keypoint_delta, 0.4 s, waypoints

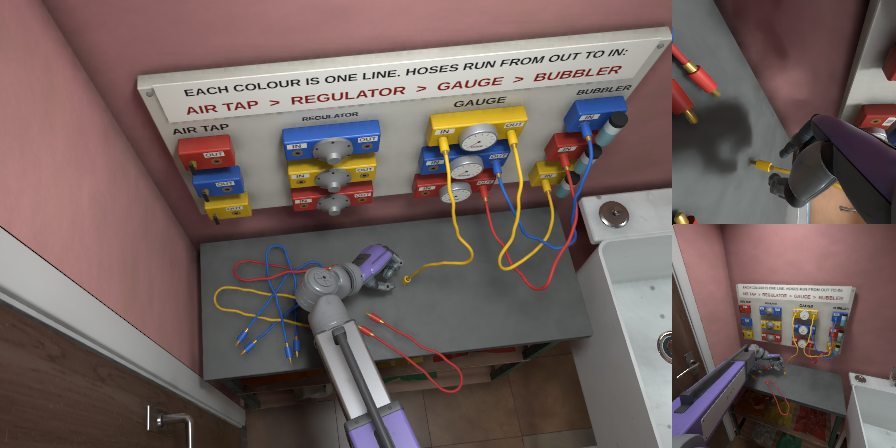R 121 1205 400, 67 73 -16, 31 -8 95, 10, tips 15 27 122, 15 68 123, 6 36 86, -8 32 78, -18 32 70. Base. Camera 1277, 0 92 40, 100 0 0

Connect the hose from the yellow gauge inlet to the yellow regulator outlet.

R522531518504487477510489485t500500500i500500500m500500500r500499499l501500500 B500500500
